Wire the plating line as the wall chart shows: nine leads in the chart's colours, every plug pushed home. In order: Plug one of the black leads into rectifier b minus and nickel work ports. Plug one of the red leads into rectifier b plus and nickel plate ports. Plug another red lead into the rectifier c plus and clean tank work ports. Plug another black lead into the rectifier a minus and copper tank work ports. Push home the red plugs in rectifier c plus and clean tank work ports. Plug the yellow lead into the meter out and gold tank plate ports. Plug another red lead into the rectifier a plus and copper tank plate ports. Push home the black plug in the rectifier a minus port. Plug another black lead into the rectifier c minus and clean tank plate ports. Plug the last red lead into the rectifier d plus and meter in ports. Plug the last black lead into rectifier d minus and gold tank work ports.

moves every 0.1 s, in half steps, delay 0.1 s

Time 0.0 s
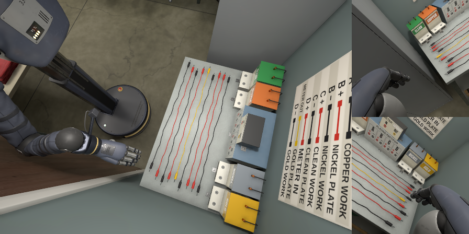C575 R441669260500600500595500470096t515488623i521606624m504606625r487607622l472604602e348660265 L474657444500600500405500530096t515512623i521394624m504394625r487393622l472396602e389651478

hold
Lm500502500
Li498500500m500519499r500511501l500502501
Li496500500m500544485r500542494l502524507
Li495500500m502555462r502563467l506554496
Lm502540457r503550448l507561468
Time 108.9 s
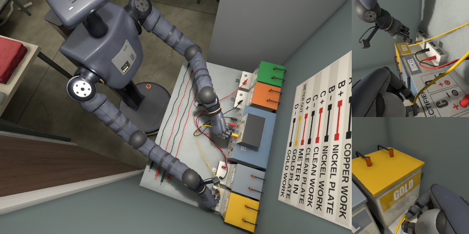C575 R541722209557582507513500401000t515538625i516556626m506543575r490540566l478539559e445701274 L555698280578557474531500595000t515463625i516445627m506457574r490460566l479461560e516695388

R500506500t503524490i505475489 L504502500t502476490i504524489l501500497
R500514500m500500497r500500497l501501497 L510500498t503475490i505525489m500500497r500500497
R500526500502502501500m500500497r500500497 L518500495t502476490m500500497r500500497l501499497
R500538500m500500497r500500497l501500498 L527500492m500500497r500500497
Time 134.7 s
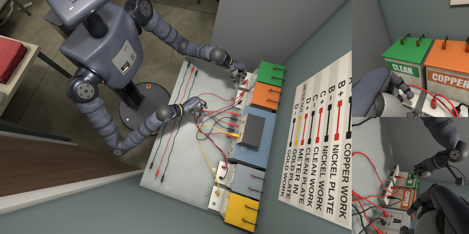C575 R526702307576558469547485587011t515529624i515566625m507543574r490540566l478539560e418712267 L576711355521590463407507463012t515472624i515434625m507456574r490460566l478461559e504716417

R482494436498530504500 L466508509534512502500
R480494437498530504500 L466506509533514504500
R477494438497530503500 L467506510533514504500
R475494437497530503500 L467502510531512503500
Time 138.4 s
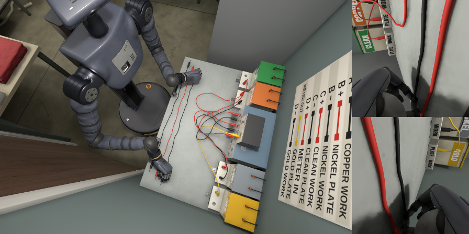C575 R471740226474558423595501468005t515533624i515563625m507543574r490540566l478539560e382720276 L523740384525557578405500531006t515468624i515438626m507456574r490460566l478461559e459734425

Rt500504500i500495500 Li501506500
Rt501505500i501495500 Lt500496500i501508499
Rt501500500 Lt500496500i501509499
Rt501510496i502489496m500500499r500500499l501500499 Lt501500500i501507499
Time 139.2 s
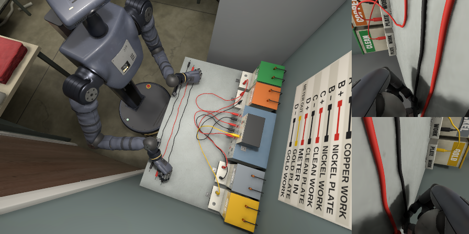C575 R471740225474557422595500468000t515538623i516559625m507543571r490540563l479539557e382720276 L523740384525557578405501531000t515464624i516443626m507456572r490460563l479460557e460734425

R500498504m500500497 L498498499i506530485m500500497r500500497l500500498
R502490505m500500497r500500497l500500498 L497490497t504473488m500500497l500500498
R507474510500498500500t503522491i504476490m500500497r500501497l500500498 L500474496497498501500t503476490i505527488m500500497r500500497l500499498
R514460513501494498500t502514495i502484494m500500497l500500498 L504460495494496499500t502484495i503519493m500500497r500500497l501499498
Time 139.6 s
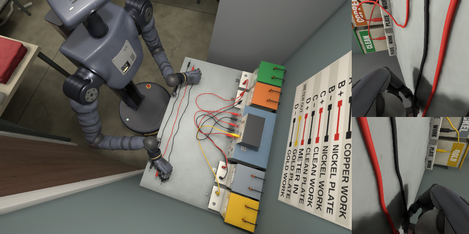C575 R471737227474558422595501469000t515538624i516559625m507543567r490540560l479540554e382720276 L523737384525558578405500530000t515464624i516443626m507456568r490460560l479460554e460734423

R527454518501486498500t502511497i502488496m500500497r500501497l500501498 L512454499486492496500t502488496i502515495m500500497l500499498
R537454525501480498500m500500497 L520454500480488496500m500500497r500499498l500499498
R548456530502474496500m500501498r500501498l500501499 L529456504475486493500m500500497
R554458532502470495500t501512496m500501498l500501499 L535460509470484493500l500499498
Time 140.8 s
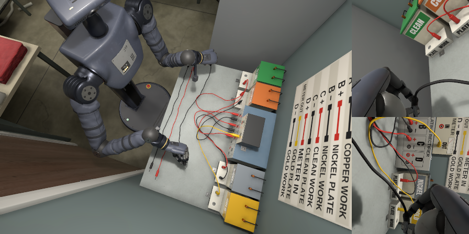C575 R502709251528561426595492530000t515537624i516560626m507545562r490543556l478541551e396713264 L544710385516592535403521489001t515465624i516443626m507455562r490457556l478458550e475730403

R539462550502468496500i502487495 L543456501466484492500e546480474
R540468548503468497500t502513495i503486494 L545464502469484491500e541480481
R548480541504468495500i502486495 L548482501469482491500e529486489
R558496532502466495500t502516494i503484494 L550500500468482493500e516492494
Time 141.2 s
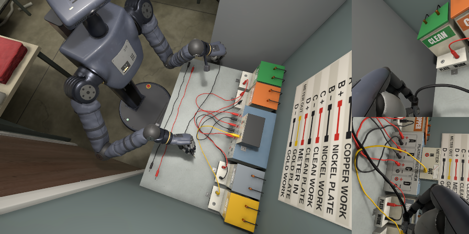C575 R511703260544561434587489549000t516537624i516559625m507545562r490543556l478541551e400710261 L552703384518597517406522473001t515465624i516443626m507455562r490457556l478458550e482726399

R565514526502466495500t502519493i503481493 L552518501468484493500e510498513
R567522521504468495500t502521492i504478491 L555530500466484492500e501502518
R568526519504468495500t502524490i504476489 L556534501466482492500t502485495i503516494e493504506
R566528518502468495500t503526488i505473487 L555532500466482492500t502482493i503519492e497504507
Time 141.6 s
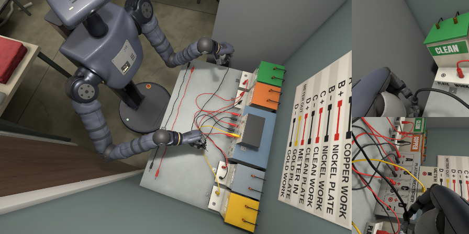C575 R528706267563560450570485570000t515538624i516559625m507545562r490543556l478541551e409706259 L566708384523597492413517454001t515465624i516443626m507455562r490457556l478458550e485725400

R562528518502468495500 L555532500467484490500t503479492i504522491e506504527
R557528519502466496500 L556530502469484491500t503477491i505524490e515502541
R555526520502466496500 L557528503468482493500t503479492i504521491e518498543
R551526518502468495500 L557526503466482492500t503477491i505524490e519496541
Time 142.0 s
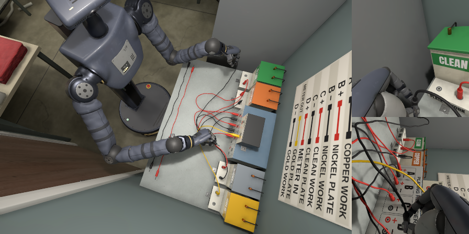C575 R541712272574559468550483585000t515538624i516559625m507545562r490543556l478541551e417701256 L578715383531591473420510440001t515465624i516443626m507455562r490457556l478458550e487726407

R546524516502472495500t503522491i504476490 L551524503471484492500t503474489i505526488e515496535
R536518513502476496500t503520492i504479491 L544520504475488493500t504471488i506528486e514496528
R526512511501482498500t502511496i502487495l500501500 L531512503483492495500e511496520
R515508506501488498500i498487495 L519506502488494497500t504474489i505526488e509496515
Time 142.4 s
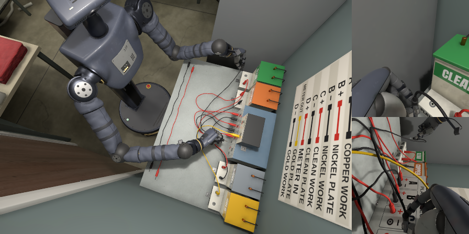C575 R549716275580557481535480592000t515538623i524558626m507545562r490543556l478541551e424700258 L588719383538584461426502432001t515465624i516444626m507455562r490457556l478458550e490725413

R505502502t505510497i494487495 Lt503481493i504519492
Rt506511497i499487496 L502498501t502486495i502514495
hold
Lt504487495i497514494
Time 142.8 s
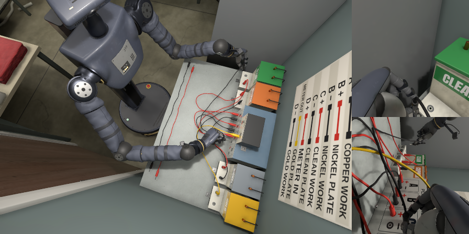C575 R550717276581556485532480593001t517536624i516559626m507545562r490543556l478542551e427700260 L590719383539582459428500431001t513465624i517443626m507455562r490457556l478458550e491725415

Rt501513496i502488496 Lt506486496
hold
L498500499t503485495i502513495
Rt499512496
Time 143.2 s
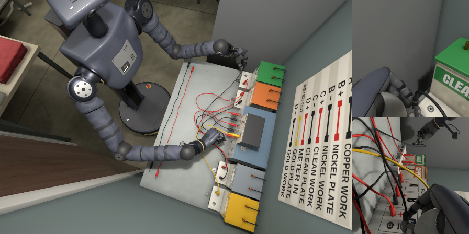C575 R550717276581556484532480593000t518537624i516559626m507545562r490543556l478542551e427700260 L590719383539582459428500431002t517466624i516444626m507455562r490457556l478458550e491725415

hold
hold
Lt500486495
L500500500
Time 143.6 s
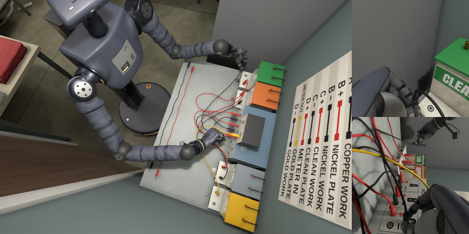C575 R550717276581556484532480593000t517537624i516559626m507545562r490543556l478542551e427700260 L589719383539582459428500431001t517465624i516443626m507455562r490457556l478458550e491725414

R502506501500498500500 L504502495e505498504
R504514502500496500500 L509502489501500498500e511494509
R509526504500492500500 L519506482503500497500e519490512
R514538504501490498500 L526510474503500497500e522488501
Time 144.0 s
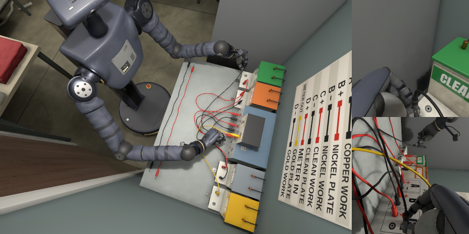C575 R551720276582556487529480594000t516537624i516559626m507545562r490543556l478542551e429701262 L592720381540582460428502431001t516465624i516443626m507455562r490457556l478458550e493723416

R517540501503490499500 L527514473503500497500e516490489
R518534499502492501500 L522514475503500497500e511494485
R513520499500494500500 L514512484e504496491
R509508500 L506508492501500498500e500500496
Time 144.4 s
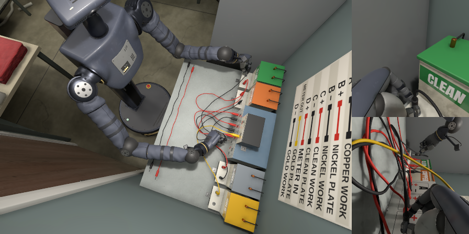C575 R555727276582556493523479595000t516537624i516559626m507545562r490543556l478542551e434703266 L597723376541583462428504431001t516465624i516443626m507455562r490457556l478458550e496722414

R504500500 L501504498
R501500498
hold
hold
R501500498498500499500
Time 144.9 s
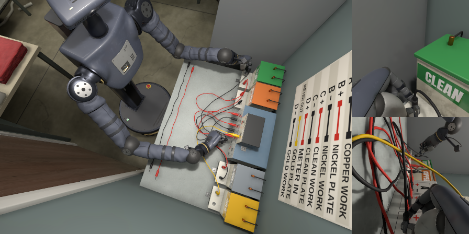C575 R555728276582556493523479595000t516537624i516559626m507545562r490543556l478542551e435703267 L597724375542582462428505431001t516465624i516443626m507455562r490457556l478458550e495722414

R503500497499500497500t499512496i502487495 L502502501500498500500
R506500496499502497500 L502506501
R508500497 L500508500499500502500
R507500499 L500508500
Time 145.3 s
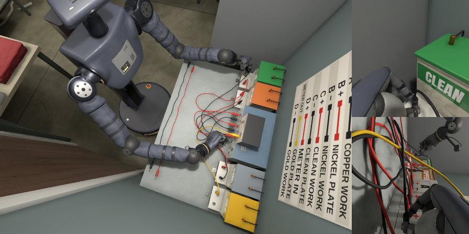C575 R557728275583555492523479595000t515537624i516559625m507545562r490543556l478542551e435703267 L597725375542582462428504431001t516465624i516443626m507455562r490457556l478458550e495722413

R507500499 L500506500
L499504502
hold
Rt500515494i503485494 L500500500
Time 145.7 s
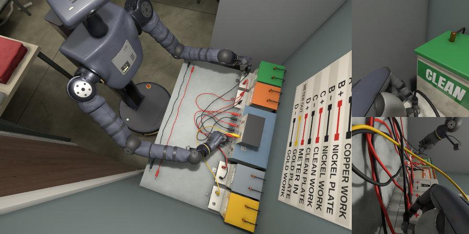C575 R557728275583555492523479595000t515537624i516559625m507545562r490543556l478542551e436703268 L597726376542582462428504431001t516465624i516443626m507455562r490457556l478458550e495722413

Rt500513495i502487495
Rt501516494i503484494 Lt499486495
R504500500t500512496i502488496 L500504500
R508500497 L500510500
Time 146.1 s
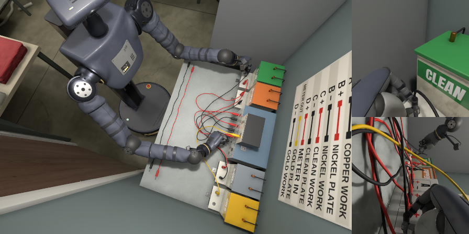C575 R557728275583555492523479595000t516537624i516559625m507545562r490543556l478542551e437703268 L597726375542582462428504431001t515465624i516443626m507455562r490457556l478458550e495722413

R512498497t500513496i502486495 L500518500
R518500495t500516494i502483493 L502524501t501485495i503516495
R522500494t500518493i503481492 L502528501t501482494i503519493
R522502494t501521491i504479491 L502526501t502480492i504522491
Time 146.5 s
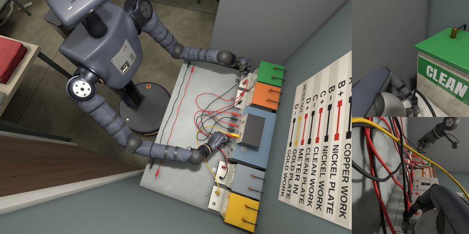C575 R560727274583555492523479595000t516537624i516558625m507545562r490543556l478542551e440701269 L597728376542582461428505431001t516465624i516443626m507455562r490457556l478458550e494723414

R516500494t501524490i504476490 L500524500t501477491i504524490
Rt500519492i502481492 Lt501481493i504519492
Rt500506498i500493498 L503516499t500494498i501507498
R508504497t500498500i499501500 L503508499t499501500i497499500
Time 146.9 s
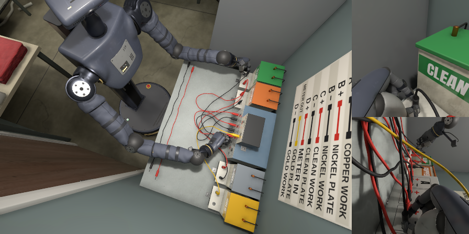C575 R561727274583555492523479595000t515540623i516558625m507545562r490543556l478542551e441701270 L597729376543582461428505431001t516464624i520443627m507455562r490457556l478458550e493723414

R501506503t501495501i500503500 L503502499t499503500i495498499
R494508504500502500500i499503500 L503496497t500504500i498497499
R479506508499506502500i500502500 L502478496497500501500t500504500i499496500
R466502513501510503500 L501464498495500502500
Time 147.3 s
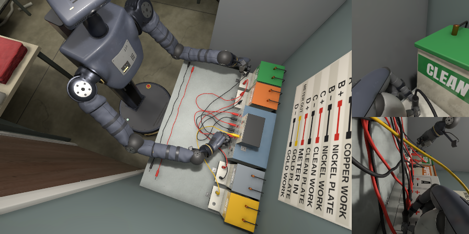C575 R559728275583555490525480595004t515534624i516561625m507545562r490543556l478542551e438702269 L597728375541582461428503431007t516469624i516440626m507455562r490457556l478458550e494723413

R465500515502512501500t501500500 L498462499495500502500t500501500i499497500m500501503r500502502l500501502
R473500512500508500500 L501472498497500503500t500498500i500499499m500501504r500501504l500501503
R486500507500504500500t500499500m500500501 L501486498m500501508r500503504l501502506
Rt499498500m500500502r500499502l500499501 Lm499500505r500501506l500501503
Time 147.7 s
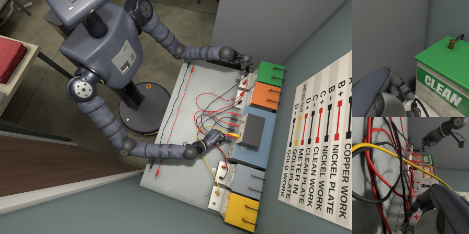C575 R553728277582556485531479593004t516534624i516562625m507545563r490543556l478542551e430705266 L597722375540582459428500430007t516469624i515437625m507456567r490459559l478460554e497721412

Ri499500500m500498507r500498506l500498503 Lt499500500m499500504r500500504
Rt499498500m500499504r500498504l501498506 Li500501500m500500502r500500504l500500502
Rt500503500i500497500m499499509r500498508l501498508 Lt499497500i500504500m500500504r500500503l501501504
R503500499 L500502500
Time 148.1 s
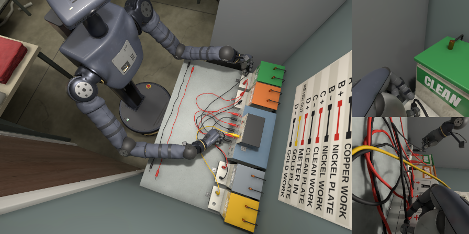C575 R553728277582556485531479593006t515532624i515562625m507544568r490541561l478540555e430705266 L597721375540582459428500430006t515468624i516437625m506456571r490460564l478460557e497721412

Ri501496500 Lt500497500i500505500
R503500499t499503500i500496500 L500504500t500497500i500505500m500500501
R502500501t499503500i500496500 Lt500497500i500505500
R502500501502500501500i500496500 Lt500497500i501505500
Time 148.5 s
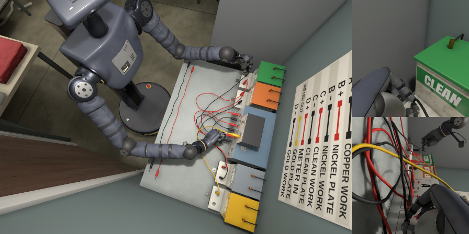C575 R554728277582556485531479593000t515537624i516557625m506543574r490540566l479539560e431705266 L597722375540582459428500430000t515464624i516444626m506456574r490459566l479461559e497721412

Rt501500500i500499500 Lt500497501i500501500
Rt501508497i501492497m500500499r500500499l500500499 L500502500t500496499i501506498
R503500499t502517494i503484493m500500497r500500497l501500497 L500504500t501487495i502515494m500500498r500500498l500500498
R511500496t502522491i504478490 L500514500t502479491i504524490m500500497r500500497e498502510
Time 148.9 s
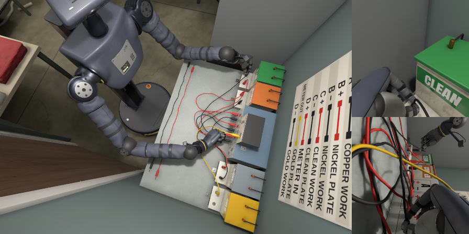C575 R554728277581556485531479593000t515538624i516555625m506544573r490540565l479539559e431705266 L597722375540582459428500430000t515462624i516445626m506456574r490459565l479461559e496721412

R516500494m500500497r500500497l501500497 L500524500t503477490i505525489m500500497l501500497
R524500491m500500497r500500497l500500497 L500536500m500500497r500500497
R533500488m500500497 L501548498t502478491m500500497r500500497l501499498
R537500486m500500497r500500497l500500498 L503554499m500500497l501499498e488508512
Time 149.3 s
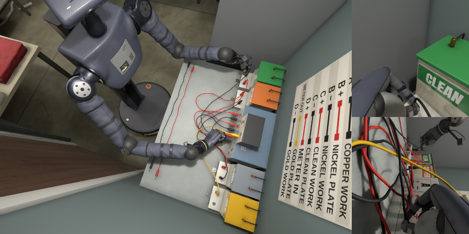C575 R555728277581557486531478593000t518538624i518554625m506544569r491540561l479539555e434704268 L596724376542581458428502430000t517461624i516446626m506456570r490460562l479461556e495722413

R538502484498502499500m500500497r500500497l500501498 L502552496m500500497r500500497l500500498e493506516
Rt499519492i502481491m500500497l500501498 L502552495t500482493i504520491m500500497l500500498
Rt498514495i501487495m500500497r499501498l500501498 Lt499488496i502514495m500500497r500499498
Rt498511496i500490496m500501498r499502500l500501499 Lt498494498i501508497l500499499
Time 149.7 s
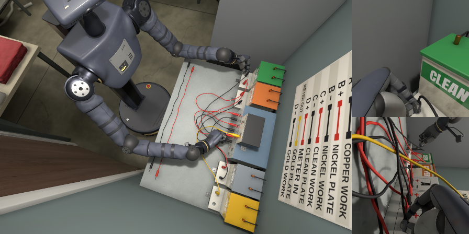C575 R556727276581557486530479593000t519538624i519554625m506544566r491540558l479540553e436703268 L596725377543580458429502430000t519458623i517450625m506456566r490460559l479460553e495722416

Rt497507498i499495498m500501501l500500501 Lt499494498i502510496m500500501l500499500
Rt497507498m500500503r500501502l500500502 Lt500492497i502511495m500500501r499499500
R525504489 L512510488t500490496i502512495
R519504491i500496499m500500502r500500502l501500502 L512506488t500492497i502510496
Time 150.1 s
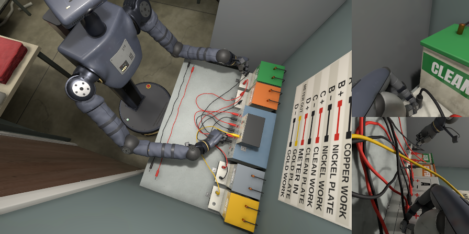C575 R556727276581557486531479593000t519536624i517553624m506544567r490541559l478541554e435703268 L595729377541582459428501430000t516459623i517449625m506456566r490458559l479459553e494723416

R514504493t497504499i499499500m500500502r500500502l500500502 L512502488t500497499i501505498m500500502r500500502l500500502
R506502496t496497500i498506501m500500502r500499504l500500502e492498492 L509496489t499506500i499494500m500500505l501501504
R496496498t497492501i498511501m500500502r500499505e486496487 L504486495t499512501i498487500m500500506r500501506l500501503
R487486499t497492500i498511500m500500502r500498503l500500502 L497474503i498486500m500500502r500501505
